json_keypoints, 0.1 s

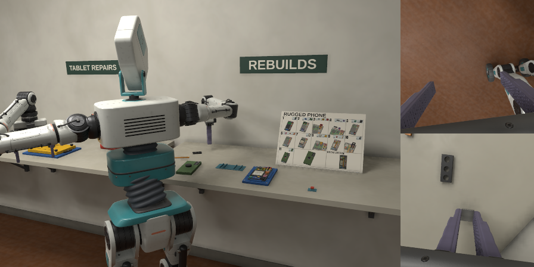R 471 -558 54, 1 0 -100, 93 -36 1, 23. L 269 410 179, 0 0 -100, 0 -100 0, 128. Base. Camera -1355 379 616, 88 -42 -24, -44 -90 -4
{"right": {"points": [470.0, -557.6, 174.0, 450.6, -550.2, 53.8, 490.9, -565.9, 54.1]}, "left": {"points": [269.3, 409.9, 299.3, 269.2, 335.9, 179.3, 269.2, 483.9, 179.2]}, "base": [0.0, 0.0, 0.000]}

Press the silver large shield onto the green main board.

{"right": {"points": [436.8, -533.3, 185.2, 420.3, -527.9, 65.2, 453.9, -539.4, 65.3]}, "left": {"points": [268.8, 409.9, 299.4, 268.8, 335.9, 179.4, 268.8, 483.9, 179.4]}, "base": [-0.3, 0.0, 0.000]}
